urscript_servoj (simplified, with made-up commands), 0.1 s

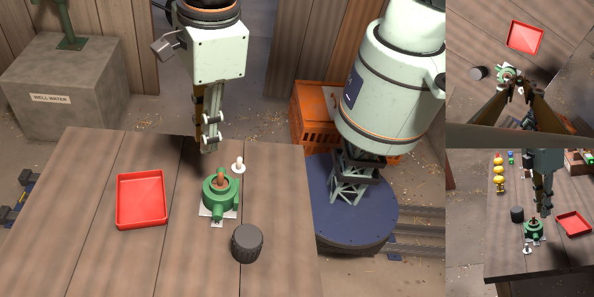R joints -41 33 110 1 37 -164, 561 474 152, -1 1 -100, 41 -91 -1, 22. Torso joints 153. Camera 521 947 620, 1 -69 -73, -100 -7 5
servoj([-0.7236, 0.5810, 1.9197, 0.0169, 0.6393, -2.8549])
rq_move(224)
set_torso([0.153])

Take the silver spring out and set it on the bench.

servoj([-0.6622, 0.6078, 1.9251, 0.0008, 0.6086, -2.9024])
rq_move(230)
